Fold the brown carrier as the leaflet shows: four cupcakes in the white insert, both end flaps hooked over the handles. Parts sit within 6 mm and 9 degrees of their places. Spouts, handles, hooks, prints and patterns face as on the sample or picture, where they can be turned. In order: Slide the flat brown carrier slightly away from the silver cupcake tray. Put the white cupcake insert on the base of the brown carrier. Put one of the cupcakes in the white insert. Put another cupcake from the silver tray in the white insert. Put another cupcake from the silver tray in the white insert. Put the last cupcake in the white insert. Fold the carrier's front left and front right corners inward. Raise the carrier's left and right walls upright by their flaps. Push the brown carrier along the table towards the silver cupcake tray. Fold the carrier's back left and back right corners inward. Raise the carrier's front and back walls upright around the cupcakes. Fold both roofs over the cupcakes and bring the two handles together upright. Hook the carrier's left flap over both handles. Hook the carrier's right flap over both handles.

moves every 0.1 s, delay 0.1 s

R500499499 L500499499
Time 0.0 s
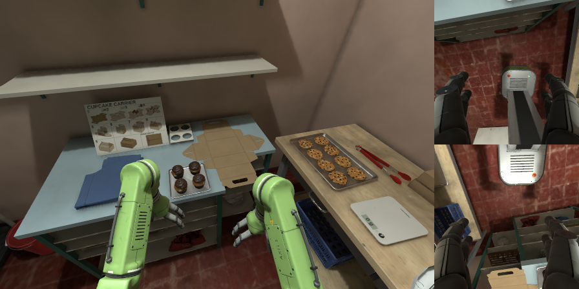C541 R531653312500600500400500492126t518426647i518574647m482574647r482426647e547618242 L449653323500600500600500509126t518574647i518426647m482426647r482574647e448615250 E495541

B502499500
B507495502
B513489504
B520484506
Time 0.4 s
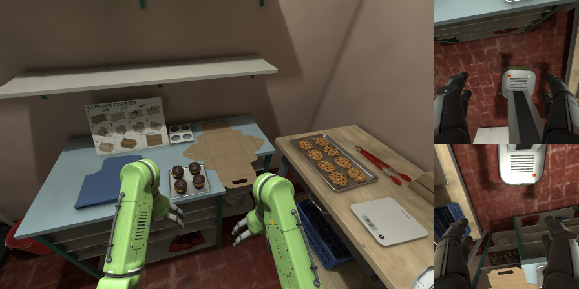C541 R531652312500600500400500492126t518426647i518574647m482574647r482426647e547618242 L449652324500600500600500508126t518574647i518426647m482426647r482574647e449615251 E495541

B527479507
R503502503 L503501503 B534475509
B539471510
B544467511
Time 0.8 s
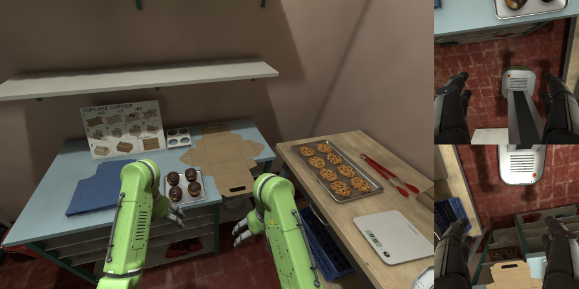C541 R531652312500600500400500492126t518426647i518574647m482574647r482426647e546618240 L449652324500600500600500508126t518574647i518426647m482426647r482574647e447616249 E495541

B548464512
B551462514
B553460515
B555459515
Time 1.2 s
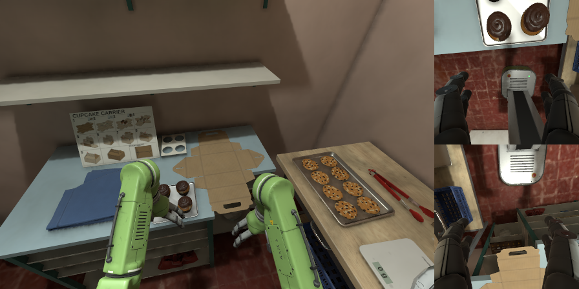C541 R531652312500600500400500492126t518426647i518574647m482574647r482426647e545618239 L449653323500600500600500509126t518574647i518426647m482426647r482574647e447616248 E495541

B557458515
B557458515
B556458515
B554459514
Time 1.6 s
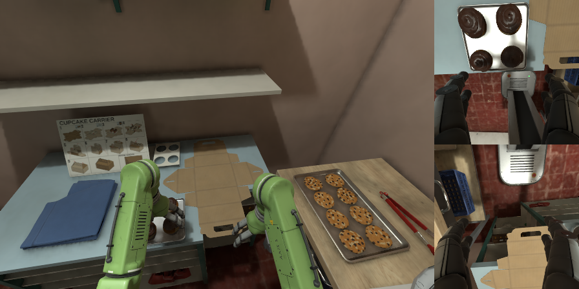C541 R531653312500600500400500492126t518426647i518574647m482574647r482426647e545618238 L449653323500600500600500509126t518574647i518426647m482426647r482574647e446615247 E495541

B552461514
B549464513
B545467512
B540470510
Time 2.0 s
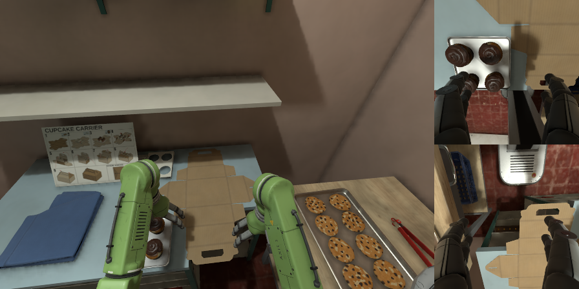C541 R531653311500600500400500492126t518426647i518574647m482574647r482426647e545618238 L448653323500600500600500509126t518574647i518426647m482426647r482574647e446615247 E495541

B534474509
B529478508
B523483506
B516488504
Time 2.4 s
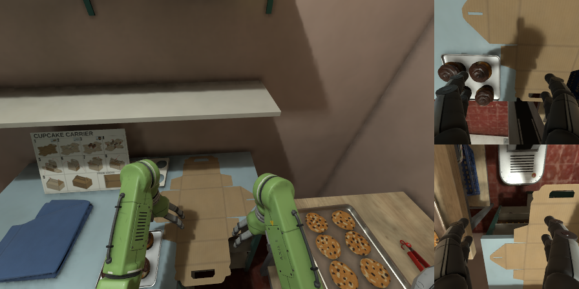C541 R531653311500600500400500492126t518426647i518574647m482574647r482426647e546617239 L448653322500600500600500509126t518574647i518426647m482426647r482574647e447615248 E495541

B509493502
hold
hold
hold
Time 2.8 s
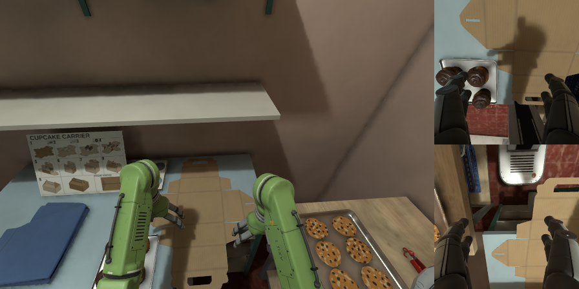C541 R531653311500600500400500492126t518426647i518574647m482574647r482426647e547617240 L448653322500600500600500509126t518574647i518426647m482426647r482574647e448615249 E495541

hold
hold
hold
hold
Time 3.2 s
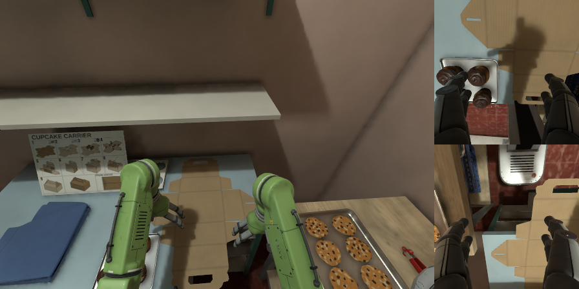C541 R531653312500600500400500492126t518426647i518574647m482574647r482426647e547618242 L449653323500600500600500509126t518574647i518426647m482426647r482574647e448615251 E495541

hold
hold
hold
E510513
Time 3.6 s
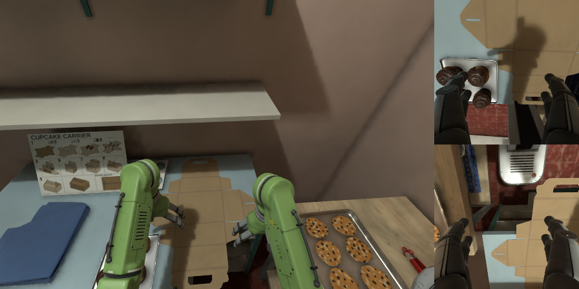C541 R531653312500600500400500492126t518426647i518574647m482574647r482426647e547618242 L449653323500600500600500509126t518574647i518426647m482426647r482574647e448615250 E495541

E529536
E546558
E550563
E537547
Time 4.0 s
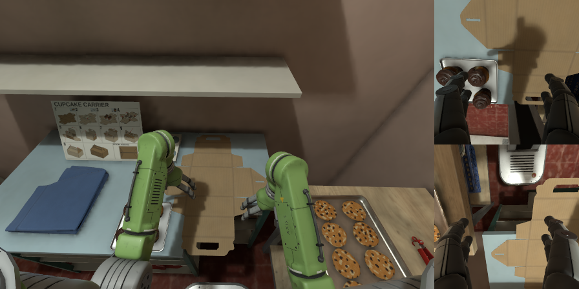C550 R541649309500600500400500504126t518426647i518574647m482574647r482426647e548614238 L461649331500600500600500496126t518574647i518426647m482426647r482574647e451612258 E502550

hold
hold
hold
hold
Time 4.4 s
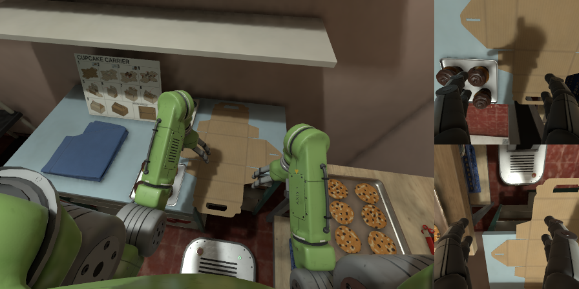C557 R549647307500600500401500514126t518426647i518574647m482574647r482426647e549612235 L471647336500600500599500486126t518574647i518426647m482426647r482574647e454610265 E508557

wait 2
R497501503 L500499499500488500500t500498500i500502500m500502500r500498500
R495502507 L500499499500475500500t500492500i500508500m500508500r500492500
R492504511 L500500499500463500500t500488500i500512500m500512500r500488500
R489506514 L500500500500454500500t500489500i500511500m500511500r500489500
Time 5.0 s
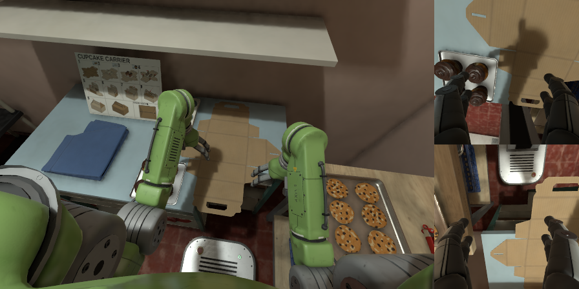C557 R548647309500600500401500514126t518426647i518574647m482574647r482426647e549612237 L471647336500600500600500504126t518571647i518429647m482429647r482571647e454611266 E508557

R485507520 L500500500500448500500t500492500i500511500m500511500r500489500
R481508525e497505525 L500499499500447500500t500494500i500511500m500511500r500489500
R479510528e496502527 L500499499500447500500t500495500i500511500m500511500r500489500
R479510529e495500527 L500500499500447501500t500495500i500511500m500511500r500489500
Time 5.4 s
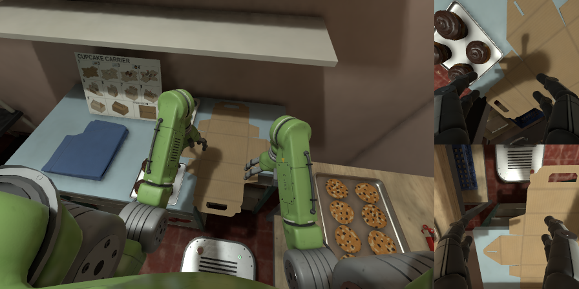C557 R541651317500600499401500514126t518426647i518574647m482574647r482426647e548615245 L471647336500600500571500570099t518558647i518444647m482444647r482556647e455612266 E508557

R479510529e494499527 L499500498500448501500t500493500i500511500m500511500r500489500
R479510530e493499527 L500499498500451500500t500492500i500511500m500511500r500489500
R479510530e492500528 L500499499500458500500t500491500i500512500m500512500r500488500
R479510529501501500500 L499500500500466500500t500491500i500505500m500505500r500495500
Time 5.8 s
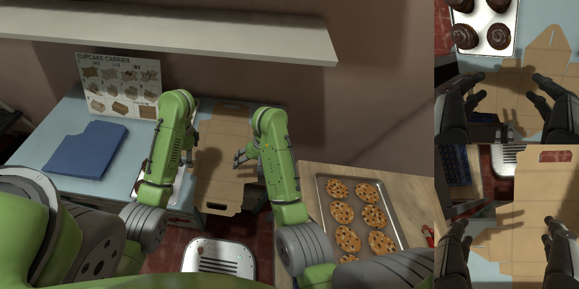C557 R532655330500600499401500514126t518426647i518574647m482574647r482426647e545614257 L471647336500600500502500600078t518550647i518457647m482457647r482543647e455612266 E508557

R479511529 L497501503500478499500t500491500i500505500m500505500r500495500
R479510529e494502516 L495502507501489499500t500492500i500503500m500503500r500497500e499501505
R479510530e495498512 L490505514502491498500t500498499i500506499m500506499r500494499e499503508
R479510530 L485507520503488497500t500487498i500523495m500523495r500477495
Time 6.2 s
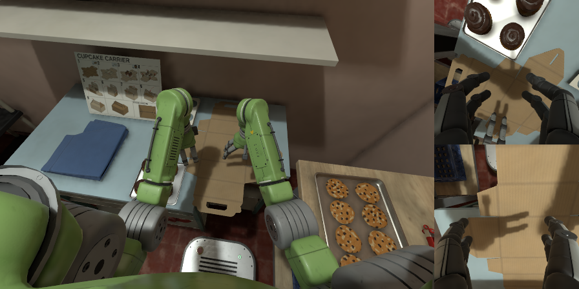C557 R523660343501600499401501515126t518426647i518574647m482574647r482426647e541614270 L470647337500600500467500594060t518540647i518464647m482464647r482536647e455612267 E508557

R479511530 L482509525504486497500t500496500i500501500m500501500r500499500
R479510530e493498517 L480509529504484497500t500488499i500511498m500511498r500489498e496506516
R481511527 L480510530505483497500t500503501i500489502m500489502r500511502
R483512524 L480510530505483497500
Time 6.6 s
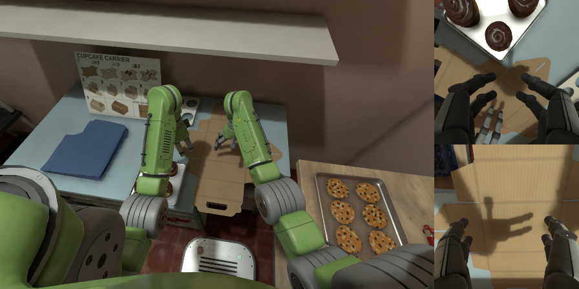C557 R514664356501600499401501515126t518426647i518574647m482574647r482426647e536611282 L462651348504600505449498586042t518531646i518474646m482474646r482526646e453615273 E508557

R487514518 L481510530505483497500
R492517512 L483510531505483497500
R497519505 L485510533505483497500
R500519501 L487509534505483497500
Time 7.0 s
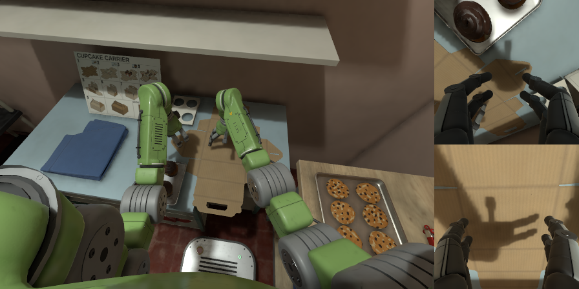C557 R508671364501600499401501515126t518426647i518574647m482574647r482426647e532609291 L454656362507599513428496569052t518534647i518466647m482466647r482533647e451619281 E508557

R501515499 L491509536505483497500
R501510499 L493509538505484497500
R501507498 L497509539505485497500
R501505499 L500509539505485497500
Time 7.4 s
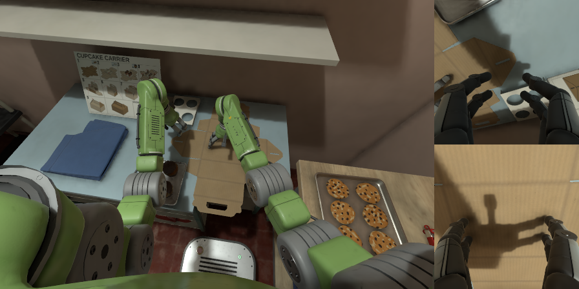C557 R508678365500600499401501515126t518426647i518574647m482574647r482426647e531611291 L449660379508598520413497549052t518534647i518466647m482466647r482534647e449621292 E508557

R501503498 L503509540505486498500
L506508540505487498500
L507507538504487498500
L506506535504488498500
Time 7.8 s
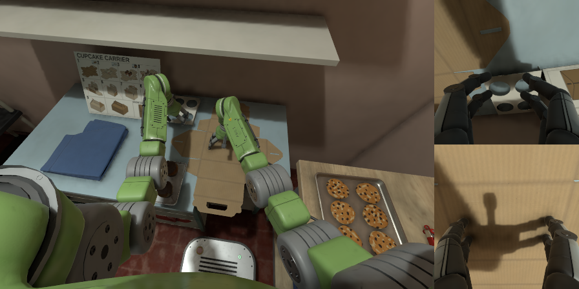C557 R508679364500600500401500515126t518426647i518574647m482574647r482426647e532612291 L450664397507596527405498530052t518534647i518466647m482466647r482534647e449617303 E508557

L505504526503491498500
L504503516503495499500
L503501507502498500500
L502499501501499500500
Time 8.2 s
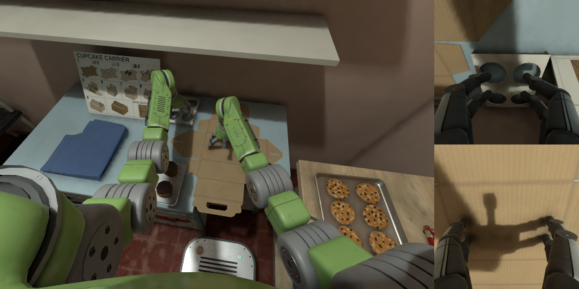C557 R508679364500600500401500515126t518426647i518574647m482574647r482426647e532612290 L451667409505595531401500516052t518534647i518466647m482466647r482534647e450612311 E508557

hold
L501499498
R501501499
R504501499500499500500
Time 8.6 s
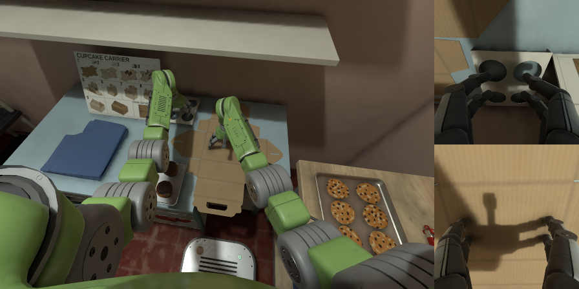C557 R508679364500600500401500515126t518426647i518574647m482574647r482426647e532612290 L451667409505595532401500515052t518534647i518466647m482466647r482534647e450612312 E508557

R508501499500496500500
R514501499500493500500
R518502498500491500500
R516502498500491500500
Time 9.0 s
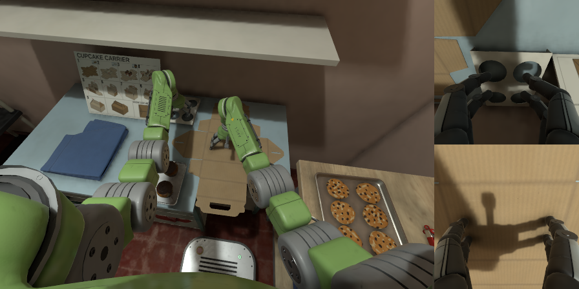C557 R511679365500600500400500510126t518426647i518575646m482575646r482426647e533612290 L451667409505595532401500515052t518534647i518466647m482466647r482534647e450612312 E508557

R512502498500494500500
R507502498500497500500
Ri500498501m500498501
hold
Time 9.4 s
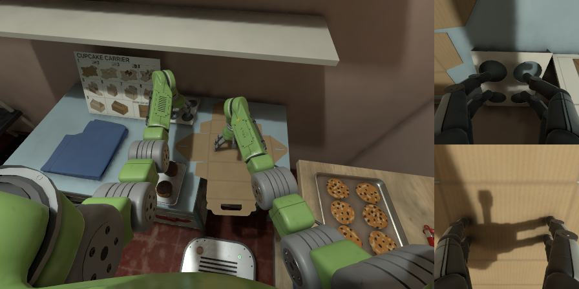C557 R515679365500600500400500501126t519426647i518575646m482575646r482426647e535613290 L451667409505595532401500515052t518534647i518466647m482466647r482534647e450612312 E508557

hold
R503502499500498500500 L500504500
R504503498500497500500i500497501m500497501 L499510502
R504503498500497500500 L499514502
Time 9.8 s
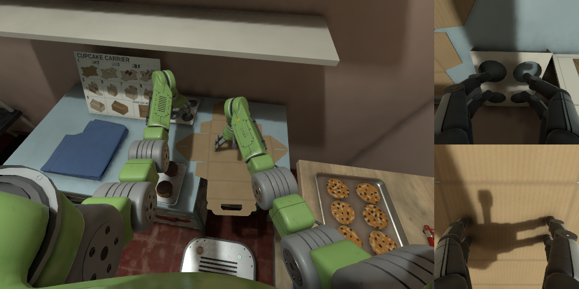C557 R516679365500600500400500500126t519426647i518575646m482575646r482426647e535613290 L451668410505595532401500515052t518534647i518466647m482466647r482534647e450612312 E508557

R504503498500497500500 L499515501
L502515497
R503502498i500497501m500497501 L504511493
R503497498 L507506488
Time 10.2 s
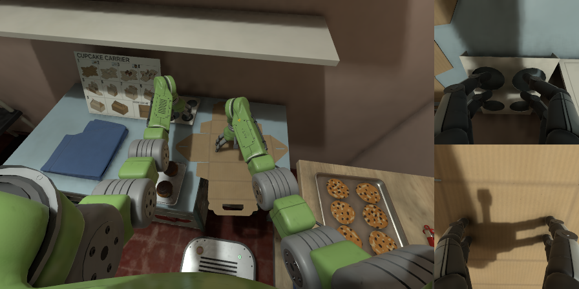C557 R516679365500600500400500497126t519426647i518575646m482575646r482426646e536613289 L451674410505595532401500515052t518534647i518466647m482466647r482534647e450613313 E508557

R503489498i500497501 L509501486
R507475498 L510499485
R514465496500500501500i500501500m500501500 L509498485
R530470492500500503500 L508498486
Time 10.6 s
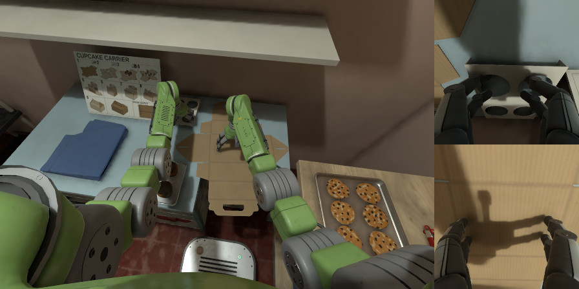C557 R517674364500600500400500497126t518426647i518572647m482572647r482426647e536612288 L454676405505595532401500515052t518534647i518466647m482466647r482534647e451617307 E508557

R544481488500500504500 L507498488
R553488487500501504500m500501500 L504495495
R555490487499501504500e524496489 L501491500499500500500e500497503
R555491487499501504500 L498487502496500501500e500487513
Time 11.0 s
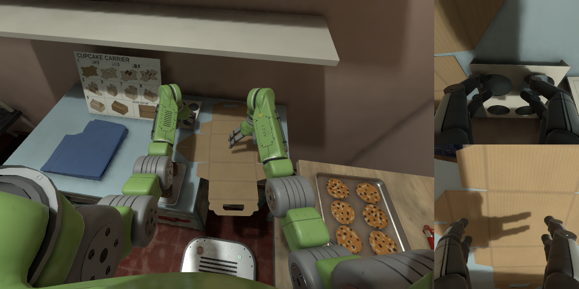C557 R534665360495600501400495497126t518426647i518574647m482574647r482426647e545612283 L456675401505595532401500515052t518534647i518466647m482466647r482534647e452620304 E508557

R554491487499501504500 L498487500492500502500e502480518
R550491487500501503500 L499488498490500503500
R544492488500500503500 L500491496489500503500
R532494491500500502500 L500492497492500502500
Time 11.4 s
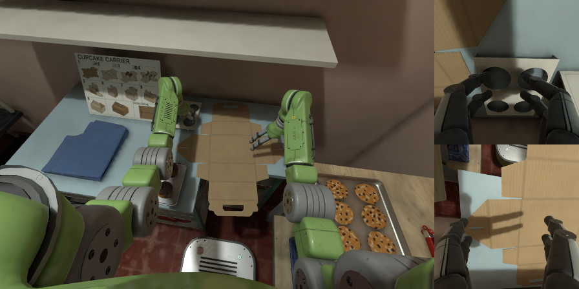C557 R557663355488599500401488499126t518426647i518574647m482574647r482426647e554611278 L455672401503597523401499515052t518534647i518466647m482466647r482534647e452615309 E508557

R520496494499501501500 L500495498495500501500
R509497497 L500498498497500501500
hold
R500500499
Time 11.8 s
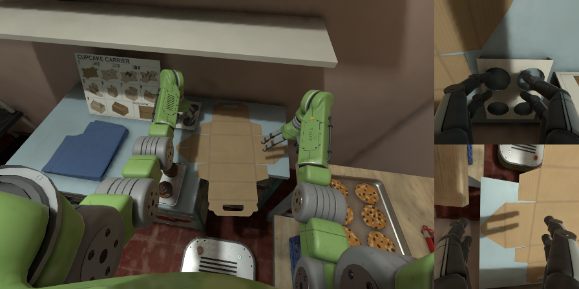C557 R566661353486599500401486499126t518426647i518574647m482574647r482426647e558609278 L455670400500599514401498515052t518534647i518466647m482466647r482534647e453610314 E508557

hold
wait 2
R500499498 L500498498
hold
R500499498 L500499498
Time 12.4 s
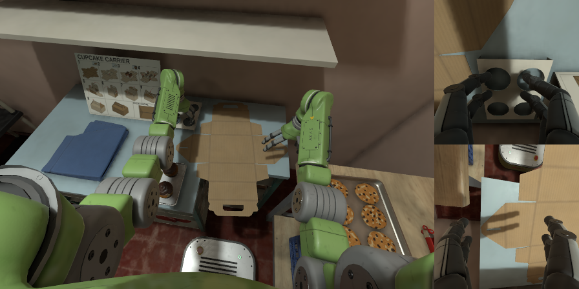C557 R566661353486599500401486499126t518426647i518574647m482574647r482426647e558609278 L455670400500599514401498515052t518534647i518466647m482466647r482534647e453610314 E508557

hold
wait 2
Lt500504501i500496501m500496501r500504501
Lt500521501i500479501m500479501r500521501
Lt500545494i500454495m500454495r500546495
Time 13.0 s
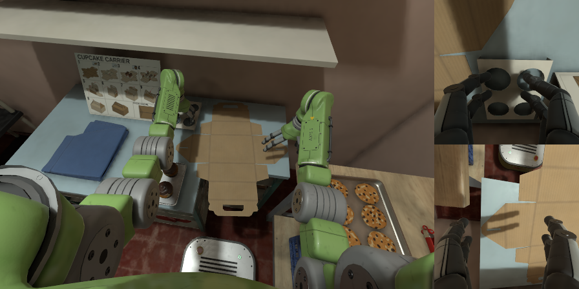C557 R567661352486599500401486499126t518426647i518574647m482574647r482426647e558609277 L455670400500599514401498515057t518537647i518464647m482464647r482536647e453610314 E508557

Lt500556483i500442485m500442485r500558485
Lt500545480i500451480m500451480r500549480
hold
Lt500511492
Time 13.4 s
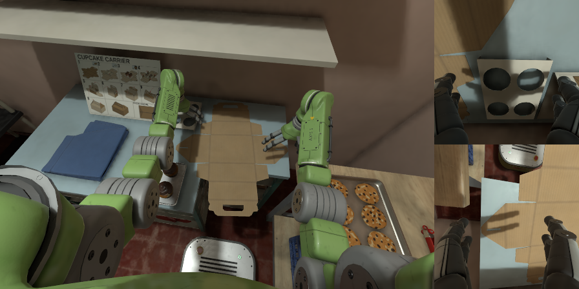C557 R567661352486599500401486499126t518426647i518574647m482574647r482426647e558609277 L455670400500599514401498515126t518591635i518405634m482405634r482595634e453610314 E508557

Lt500508493
hold
Lt500501497
Lt500501499
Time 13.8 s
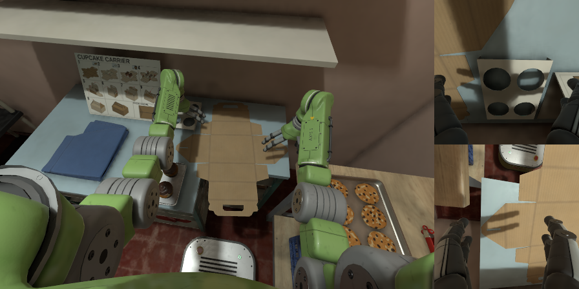C557 R567661352486599500401486499126t518426647i518574647m482574647r482426647e558609277 L455670400500599514401498515126t518600628i518399629m482399629r482601629e453610314 E508557

Lt500495504i500507504m500507504r500493504
L499500499t500493507i500512508m500512508r500488508
L498501500500500499500t500495505i500502502m500502502r500498502
L498501501t500492505i500511507m500511507r500489507
L498501501t500497502i500500499m500500499r500500499
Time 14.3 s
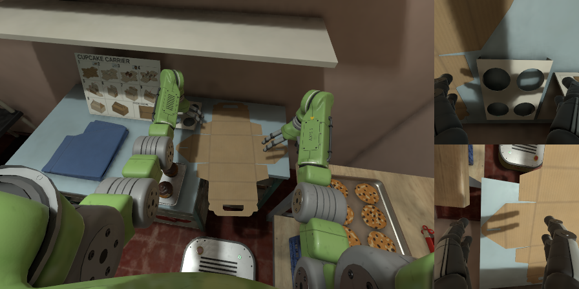C557 R567661352486599500401486499126t518426647i518574647m482574647r482426647e558609277 L455670400501599513401499515126t518594633i518407635m482407635r482593635e452610314 E508557

L498501500t500496503i500502500m500502500r500498500
L498501500t500500501i500503501m500503501r500497501
L498501500500500499500t500491505i500521510m500521510r500479510
L497501501t500499501i500502502m500502502r500498502
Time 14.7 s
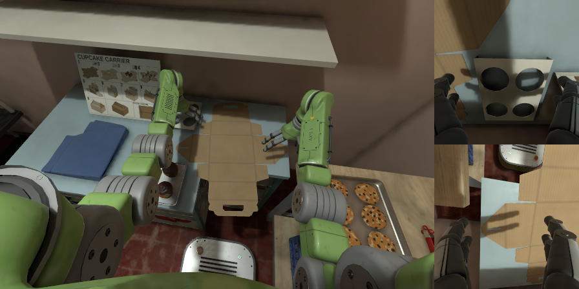C557 R567661352486599500401486499126t518426647i518574647m482574647r482426647e558609277 L454671401501599513401499515126t518590636i518409635m482409635r482591635e452609315 E508557

L497502501t500493504i500508504m500508504r500492504
L497505500t500503498i500491495m500491495r500509495
L497509500
L497511500
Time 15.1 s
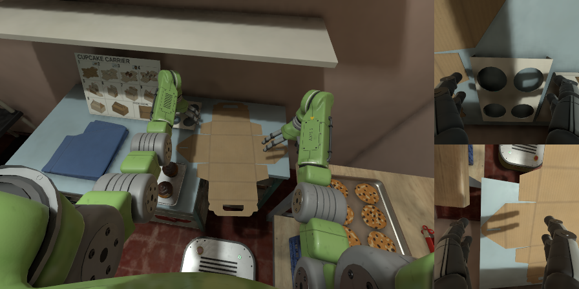C557 R567661352486599500401486499126t518426647i518574647m482574647r482426647e558609277 L453673402502599513401500515126t518585639i518418641m482418641r482582641e451609316 E508557

L498512499
L498512498t500501500
L499510499
L500507499
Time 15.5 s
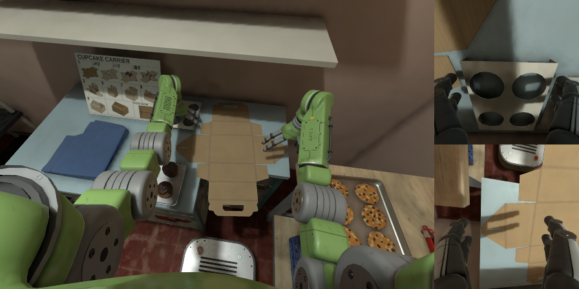C557 R567661352486599500401486499126t518426647i518574647m482574647r482426647e558609277 L452679402502599513401500515126t518589637i518412637m482412637r482588637e451609317 E508557

hold
L500500498
hold
hold
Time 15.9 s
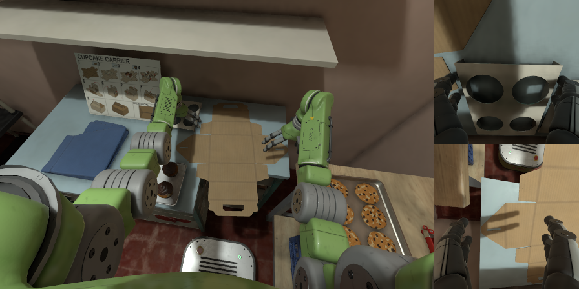C557 R567661352486599500401486499126t518426647i518574647m482574647r482426647e558609277 L452681402502599513401500515126t518589637i518411637m482411637r482588637e451609317 E508557

Lt500494504i500504503m500504503r500496503
Lt500488508i500509507m500509507r500491507
Lt500488508i500510507m500510507r500490507
Lt500490506i500511507m500511507r500489507
Lt500501499i500503501m500502500r500498500
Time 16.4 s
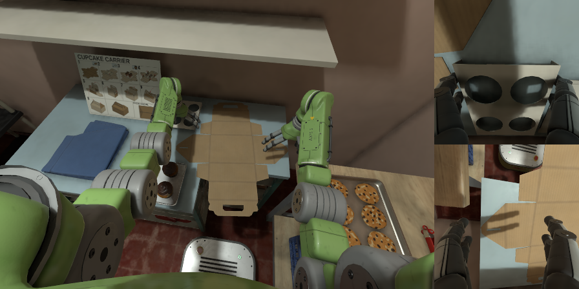C557 R567661352486599500401486499126t518426647i518574647m482574647r482426647e558609277 L452681402502599513401500515126t518581643i518416641m482417642r482582642e451609317 E508557

Lt500498500i500507503m500505502r500496501
hold
Li500506502m500504501
Lt500497501i500505502
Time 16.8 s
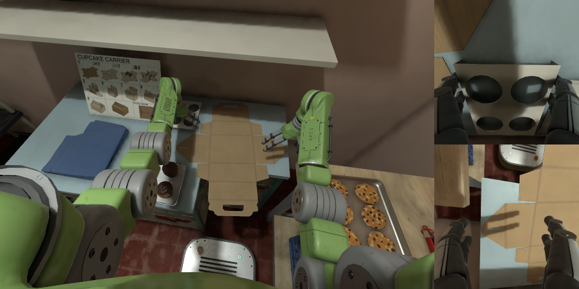C557 R567661352486599500401486499126t518426647i518574647m482574647r482426647e558609277 L452681402502599513401500515126t518581642i518418642m482419642r482581642e451609317 E508557

Lm500503501r500495502
hold
L502496498
L504491497
L509485494500503500500
L516481490500507500500
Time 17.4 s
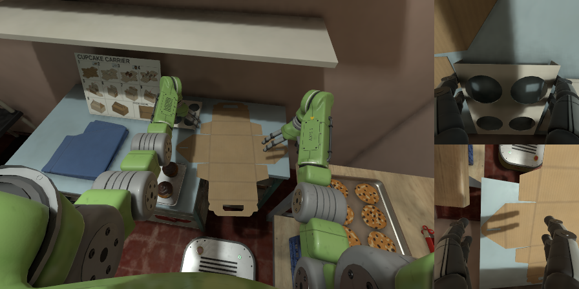C557 R567661352486599500401486499126t518426647i518574647m482574647r482426647e558609277 L453679402502599513401500516126t518580642i518418641m482419642r482581642e451609316 E508557

L521483486500511500500
L523488483500515500500
L523493482500517500500
L521497483500518500500
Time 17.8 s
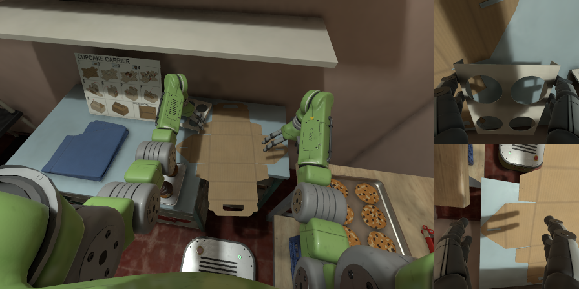C557 R567661352486599500401486499126t518426647i518574647m482574647r482426647e558609277 L462672396504599513406500534126t518580642i518418641m482419642r482581642e454613311 E508557

L520499483500519500500
L519500483499518500500
L520500482499518499500
L520499482500518499500
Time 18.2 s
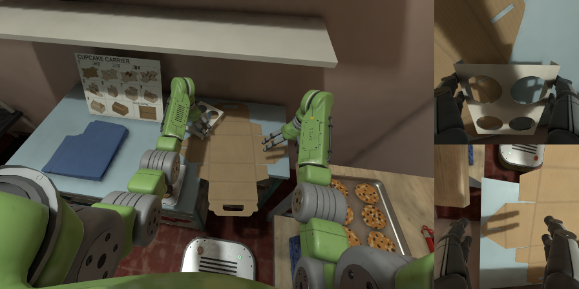C557 R567661352486599500401486499126t518426647i518574647m482574647r482426647e558609278 L471672389507599511419500558126t518580642i518418641m482419642r482581642e457617306 E508557

L520499483500519500500
L520500483500519500500
L520499483500518500500
L520500482499518500500
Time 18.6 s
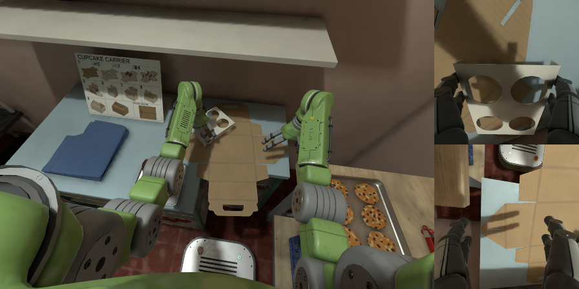C557 R567661353486599500401486499126t518426647i518574647m482574647r482426647e558609278 L480672382510599509438500579126t518580642i518418641m482419642r482581642e460619301 E508557

L520499483499518500500
L520499483500518499500
L520499483500518499500
L520499483500519500500
